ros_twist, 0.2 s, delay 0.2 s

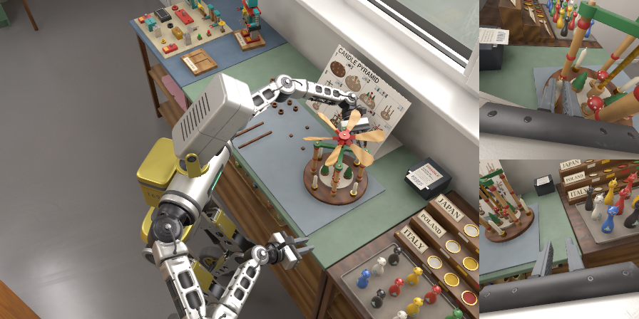R 419 -1 141, 60 68 -42, 75 -66 0, 23. L 488 472 111, 47 -77 -43, -85 -53 0, 13. Base. Camera 531 -741 1508, -26 57 -78, 93 37 -4

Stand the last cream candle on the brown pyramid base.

right_twist: {linear: {x: 0.000, y: 0.000, z: 0.000}, angular: {x: 0.00, y: 0.00, z: 0.00}}
right_gripper: {position: 0.023}
left_twist: {linear: {x: 0.000, y: 0.000, z: -0.026}, angular: {x: 0.00, y: 0.00, z: 0.00}}
left_gripper: {position: 0.008}
cmd_vel: {linear: {x: 0.000, y: 0.000}, angular: {z: 0.00}}
